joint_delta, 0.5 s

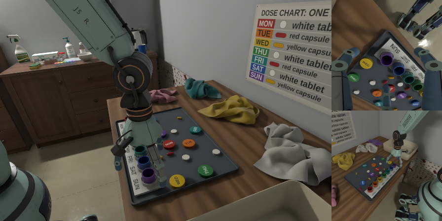R joints 27 12 128 9 32 -124, 305 -167 860, 0 0 -100, 1 100 0, 134, tips 0 -75 147, 65 37 147, -65 37 147. Torso joints 209. Camera 157 -511 1220, 47 74 -48, 83 -56 -6

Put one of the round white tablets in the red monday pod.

R472542440487517573464t500514500i482490500m519489500
